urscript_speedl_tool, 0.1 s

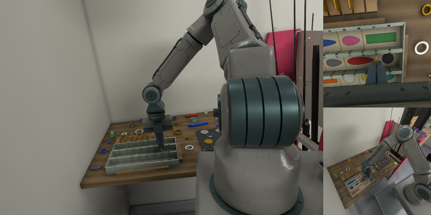R -57 437 729, 0 100 0, 100 0 1, 1. Base. Camera 485, -4 35 93, 99 12 0

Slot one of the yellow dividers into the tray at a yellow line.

speedl(in_tool([-0.001, -0.001, 0.022, 0.00, 0.00, 0.00]), a=5)
rq_move(255)
set_base([0.000, 0.000, 0.00])
